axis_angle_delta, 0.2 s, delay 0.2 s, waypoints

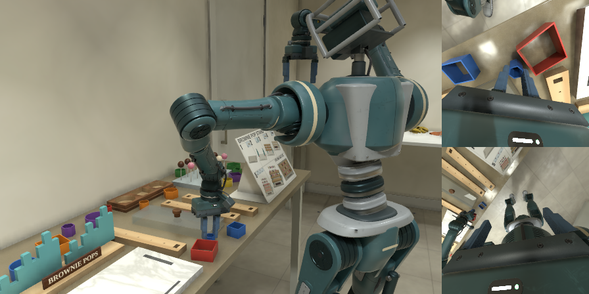R 288 2 501, 0 0 -100, 0 -100 0, 110. L 191 415 38, 2 5 -100, -1 100 5, 26. Base. Camera -692 797 527, 88 -42 -21, -44 -90 -2

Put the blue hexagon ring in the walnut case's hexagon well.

right position: 0.0 0.0 0.0
left position: 0.5 1.0 6.1; rotation: -0.04 -0.84 0.55 0.1; gripper: 2.2
base: 0.0 0.0 0.0
